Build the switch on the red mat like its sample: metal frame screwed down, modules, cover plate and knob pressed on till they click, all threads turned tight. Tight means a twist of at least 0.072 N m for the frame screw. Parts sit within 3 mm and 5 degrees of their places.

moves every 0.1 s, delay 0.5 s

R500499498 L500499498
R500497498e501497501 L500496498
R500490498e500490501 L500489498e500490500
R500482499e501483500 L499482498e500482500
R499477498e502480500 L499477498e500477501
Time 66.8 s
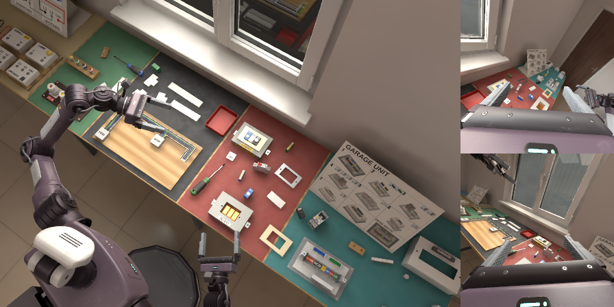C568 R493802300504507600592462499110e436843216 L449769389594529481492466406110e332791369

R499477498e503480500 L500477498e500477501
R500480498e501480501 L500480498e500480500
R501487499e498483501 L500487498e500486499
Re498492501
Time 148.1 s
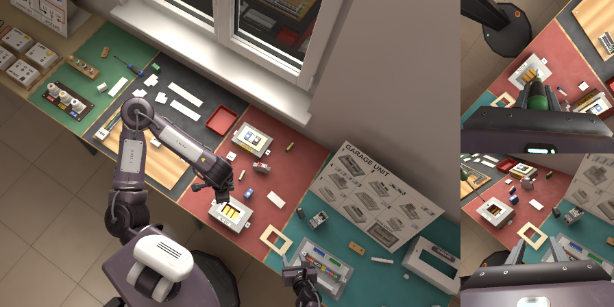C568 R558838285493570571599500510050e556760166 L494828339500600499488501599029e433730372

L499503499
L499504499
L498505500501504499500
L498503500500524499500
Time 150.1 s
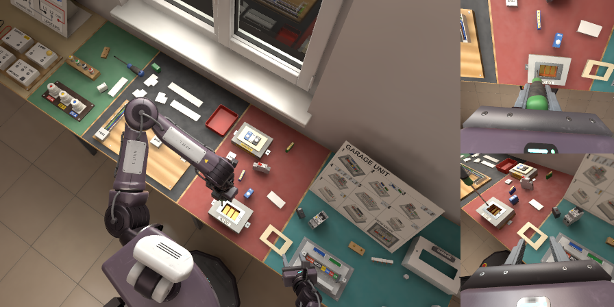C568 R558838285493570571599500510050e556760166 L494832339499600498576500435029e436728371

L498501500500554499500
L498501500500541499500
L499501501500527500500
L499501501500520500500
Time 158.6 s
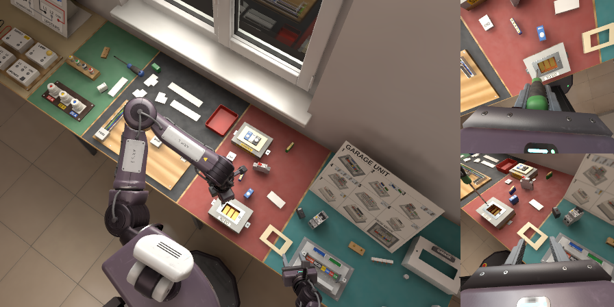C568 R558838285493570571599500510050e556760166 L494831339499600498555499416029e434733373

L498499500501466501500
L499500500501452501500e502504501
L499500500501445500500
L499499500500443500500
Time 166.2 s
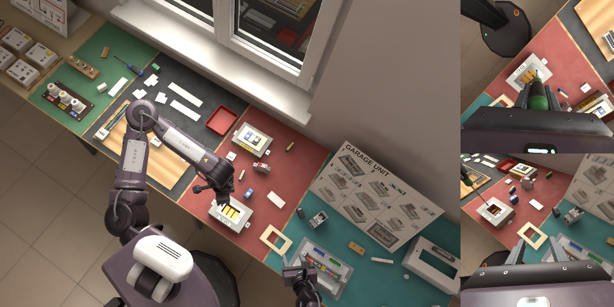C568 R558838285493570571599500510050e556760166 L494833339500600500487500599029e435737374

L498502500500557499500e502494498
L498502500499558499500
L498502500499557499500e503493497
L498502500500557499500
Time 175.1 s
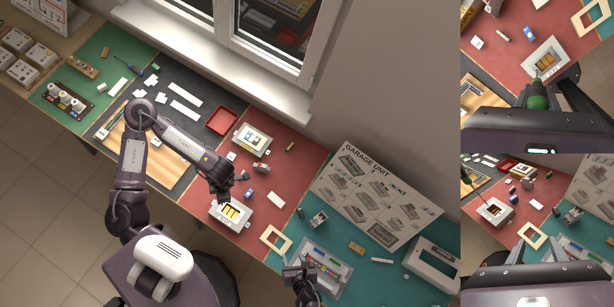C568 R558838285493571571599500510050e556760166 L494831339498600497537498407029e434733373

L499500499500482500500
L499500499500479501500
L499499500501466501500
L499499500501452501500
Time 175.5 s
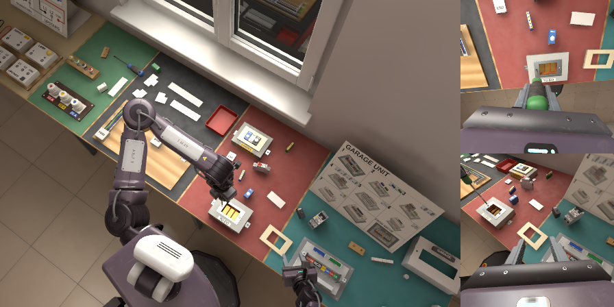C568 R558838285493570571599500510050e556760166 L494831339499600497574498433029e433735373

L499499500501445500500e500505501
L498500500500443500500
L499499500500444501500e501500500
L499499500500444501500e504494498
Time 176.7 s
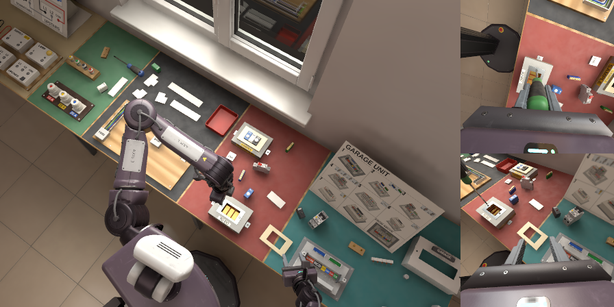C568 R558838285493570571599500510050e556760166 L494831339500600499527501596029e433737374

L498503499
L499503499
hold
hold
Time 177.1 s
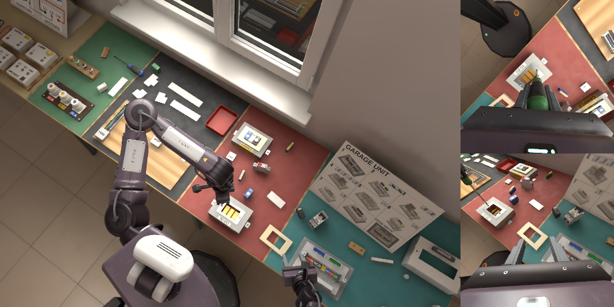C568 R558838285493570571599500510050e556760166 L494832340500600500488500599029e434736374

hold
L499502500500524499500e501498499
L499502500499548499500
L499502500499556499500e501494498
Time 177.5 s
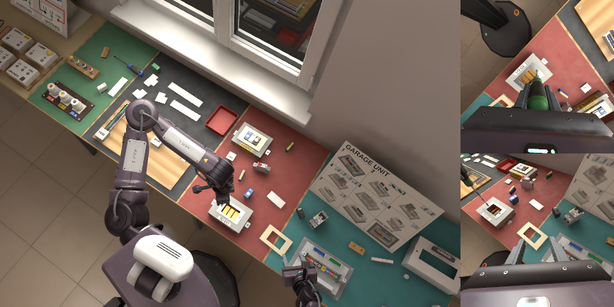C568 R558838285493570571599500510050e556760166 L494833339500600500488500599029e435737374

L499502500500557499500
L498502500500557499500
L498502500500557499500e501493498
L498502500499557499500
L499502500500557499500e503492498
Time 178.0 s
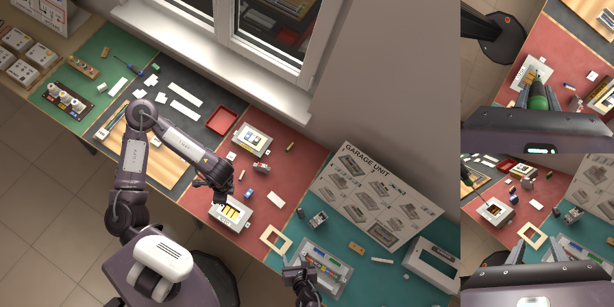C568 R558838285493570571599500510050e556760166 L494833339500600499523501597029e435736374

L498502500500557499500
L498502500499558498500e504493496
L499502500499558499500e502498500
L499502500500557499500
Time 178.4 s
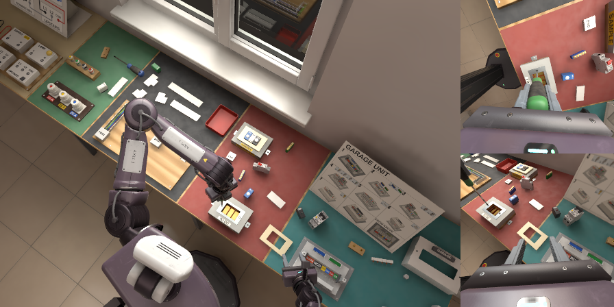C568 R558838285493570571599500510050e556760166 L494833339500600498593501537029e435732372

L498502500500557498500
L498502500499557498500
L499502500499557499500e503503501
L499502500499558499500
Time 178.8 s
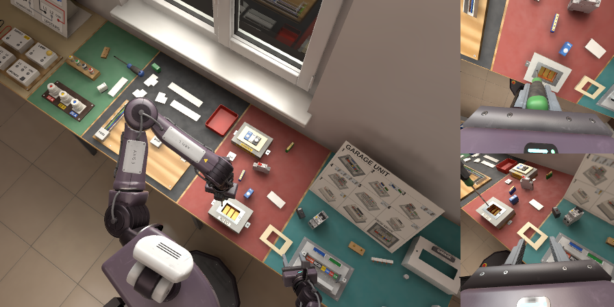C568 R558838285493570571599500510050e556760166 L494833339499600497593499463029e436729371

L499502500499558498500
L499499500500490500500e501501500
hold
hold
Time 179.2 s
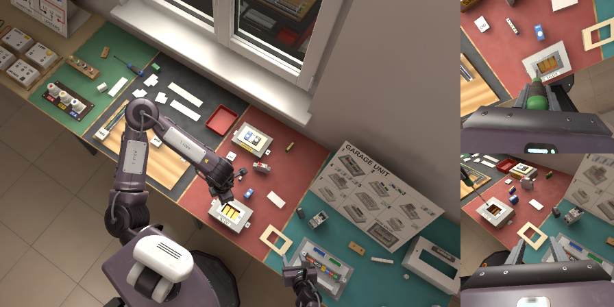C568 R558838285493570571599500510050e556760166 L494833339498600497533498405029e437728371

hold
hold
L499500500500511499500
L499501500500521499500
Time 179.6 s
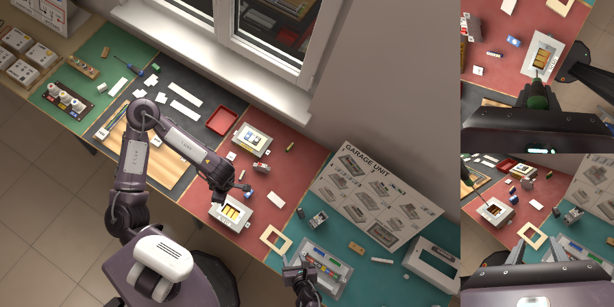C568 R558838285493570571599500510050e556760166 L494833339497600497494497400029e437729371

L499501500500515500500
R499500500 L499501500500505500500
hold
hold
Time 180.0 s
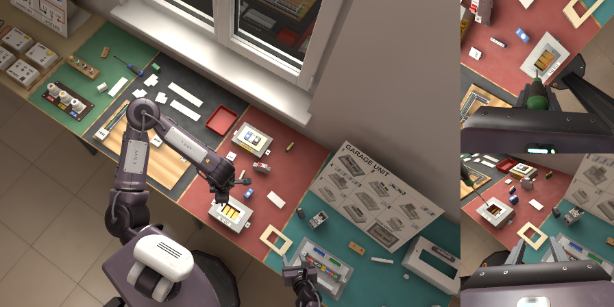C568 R558838285493570571599500510050e556760166 L494833339497600497499497400029e437729371

L498493500500500499500
L499486499500495499500
L502484497500482500500
L504491495501469500500
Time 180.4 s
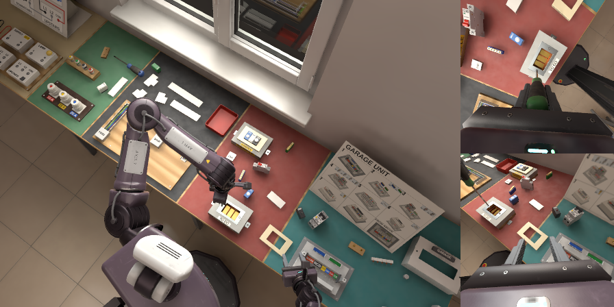C568 R558838285493570571599500510050e556760166 L494833339497600498481497402029e438728371

L507496494501458500500e507502500
L508499493501451500500e509504500
L509500493501448499500e509506501
L509500493501447499500e510506501
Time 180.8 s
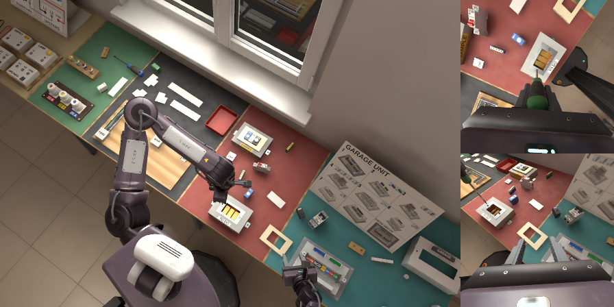C568 R558838285493570571599500510050e556760166 L494829339498600497493497400029e436727371

L508499493500448500500e511506500
L508499493500447500500e512507500
L508499493500447500500e511507500
L508500493500447500500e511507500
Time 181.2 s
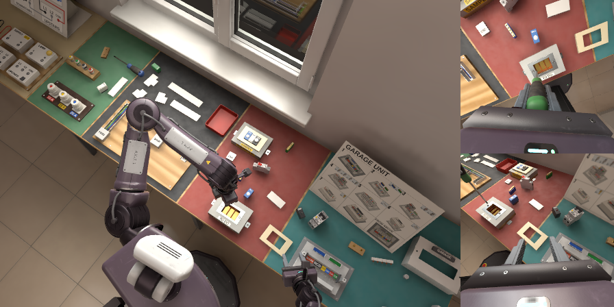C568 R558838285493570571599500510050e556760166 L498828336500600498551499414029e438728371

L508500494500447500500e511507500
L508499493500447499500e512504498
L508499493500447499500e513496495
L507499493499447500500e513497495
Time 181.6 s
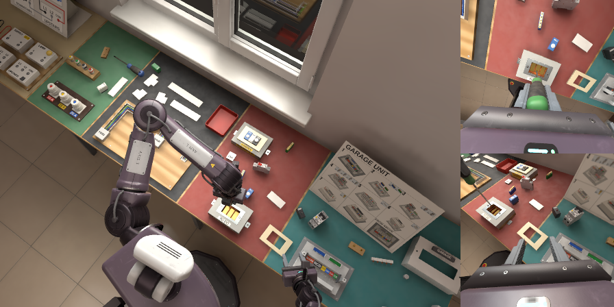C568 R558838285493570571599500510050e556760166 L502828333501600499598499478029e442731371

L508499493499447500500e513501496
L507500494499449500500e512497494
L506499495500455500500e512498494
L505499496500463500500e510504497
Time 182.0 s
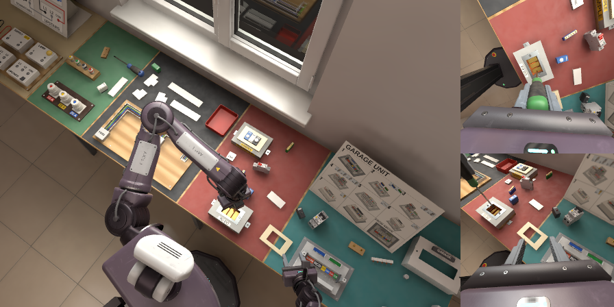C568 R558838285493570571599500510050e556760166 L506828330502600500583498555029e447733370

L503504497500475499500e507506499
L500508499500487499500
L499506499500495500500
L499502499500498500500
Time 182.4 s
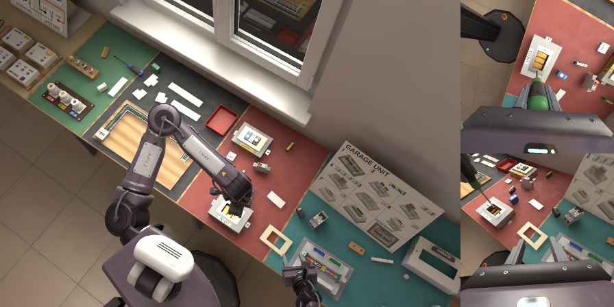C568 R558838285493570571599500510050e556760166 L510828328502600501520499598029e453732368

hold
L498499500
hold
hold
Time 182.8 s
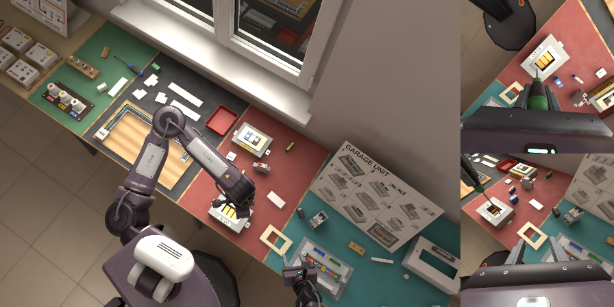C568 R558838285493570571599500510050e556760166 L512831327501600501488499599029e456734367

hold
L498499500
L498500500
L498502500
L498504500
L499505500500504500500
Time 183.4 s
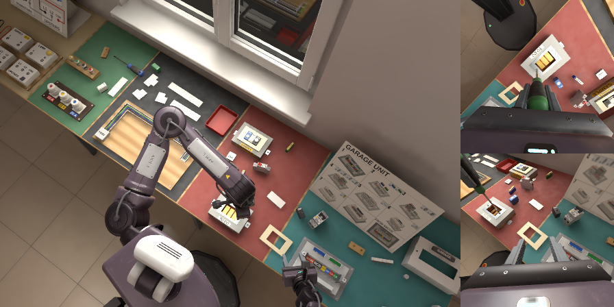C568 R558838285493570571599500510050e556760166 L512831326501600501487499599029e456734367

L499503500500524500500
L498502500500545500500e501493497
L498502500500555500500
L498502500500557500500e501490496
L498501500500557500500
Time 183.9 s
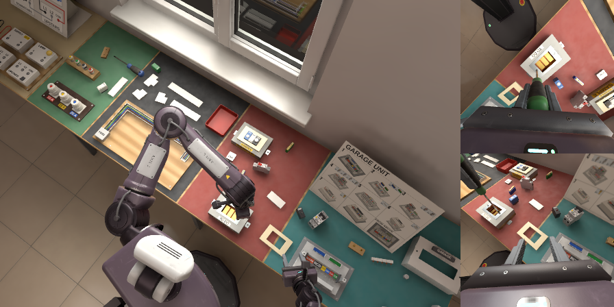C568 R558838285493570571599500510050e556760166 L511832326501600502488499599029e456735367

L498501500501556500500
L498501500501556499500e503489493
L499501501500557500500
L499501500500557500500
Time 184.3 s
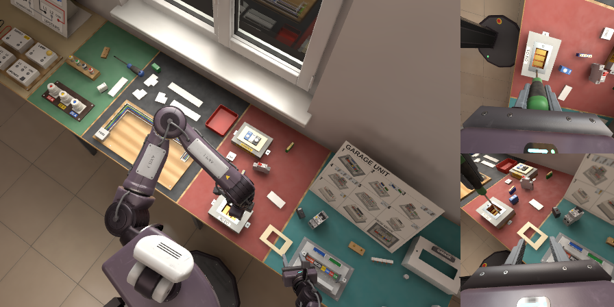C568 R558838285493570571599500510050e556760166 L512832326502600500552499585029e457732366

L498501500501556499500e504488492
L498501500500557499500
L499501500500557499500
L499501500500556499500e506488488
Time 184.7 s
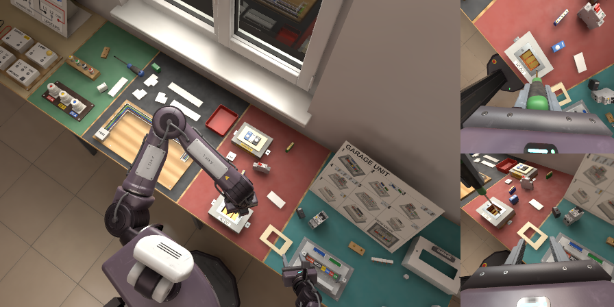C568 R558838285493570571599500510050e556760166 L511832326502600499599499516029e457727364

L499501500500556499500e504495494
L499501500500556499500
L499501500500557499500e503501499
L498501500500557499500e503502499
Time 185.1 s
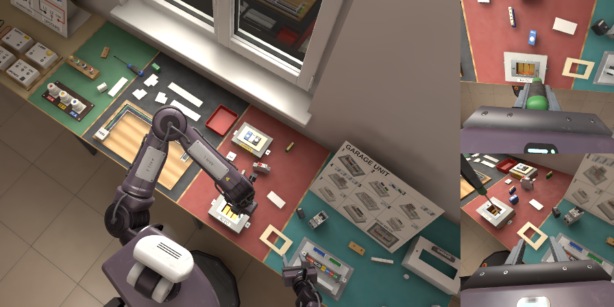C568 R558838285493570571599500510050e556760166 L511832326500600498576499435029e458722361

L498501500500556499500e503500497
L499501500500556500500e503501499
L499501500500557500500
L499501500500557500500e502501500
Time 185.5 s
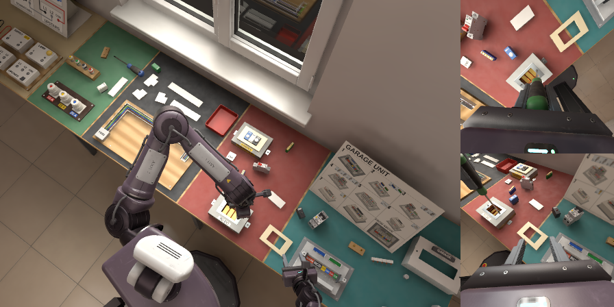C568 R558838285493570571599500510050e556760166 L511832326499600499500499400029e459718358

L498501500500552499500
L498497500500532499500
L498493500500507500500
L499493500500478500500
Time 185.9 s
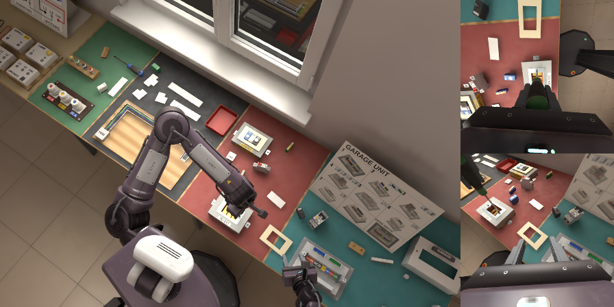C568 R558838285493570571599500510050e556760166 L511833326499600500418499443029e460718357

L499497500500455500500
L498499500499446500500
L498499500499444500500
L499499500500444500500e498512508
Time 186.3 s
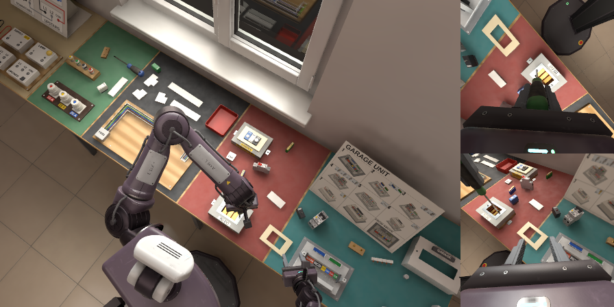C568 R558838285493570571599500510050e556760166 L511832326500600501401500489029e460717357

L499500500500444500500
L499499499500443499500
L498499500500443500500e498511506
L498500500500444500500
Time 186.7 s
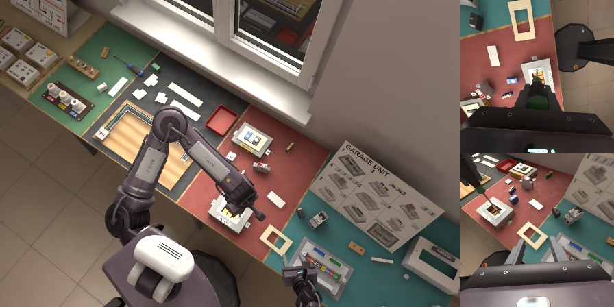C568 R558838285493570571599500510050e556760166 L511831326499600499428499430029e458720360

L499500500500444500500
L498500500500444500500e499509504
L499499500500444500500e500504502
L499499500500444500500
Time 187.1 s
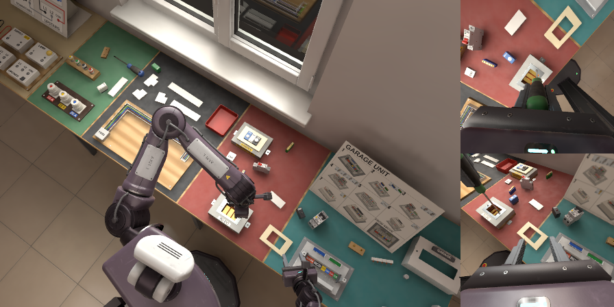C568 R558838285493570571599500510050e556760166 L511831326500600499507499400029e457726364

L499499500500443500500e500508503
L498500500500443500500
L499499500500444500500
L498499500499444500500e500504501
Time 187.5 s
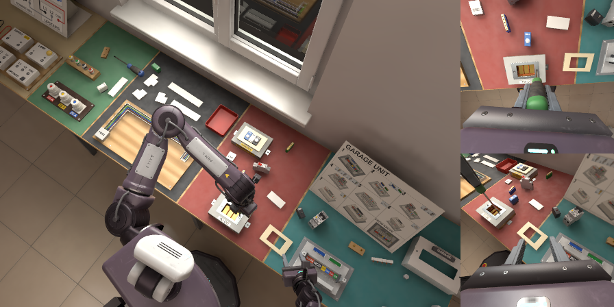C568 R558838285493570571599500510050e556760166 L511831326501600499580499440029e456731366

L499499500500444499500e501497499
L498499500500444500500e502500499
L498499500499444500500e502497498
L499500501500443500500e502497499
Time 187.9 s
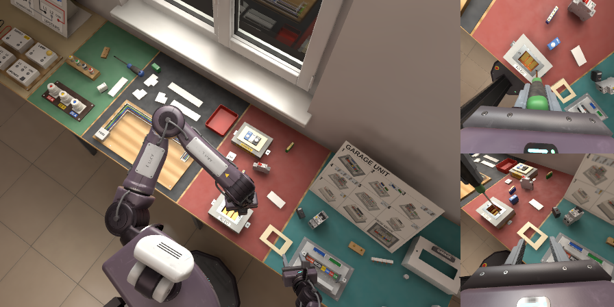C568 R558838285493570571599500510050e556760166 L511831326502600500598499522029e455734368

L499500500500447500500
L498504499500468500500
L498507501500489500500
L498506500
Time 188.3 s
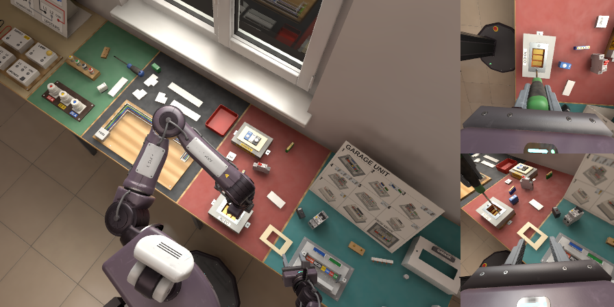C568 R558838285493570571599500510050e556760166 L511831326502600501547499588029e455735368

hold
hold
hold
L499501500500524500500e501494498
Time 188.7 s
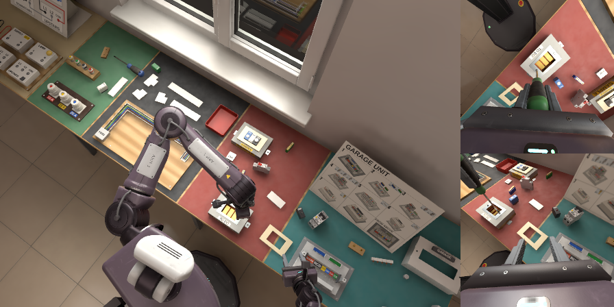C568 R558838285493570571599500510050e556760166 L511832327501600502488499599029e456736368

L499501500500548500500
L498501500500556499500e500489496
L498501500500558499500
L498501500501558500500
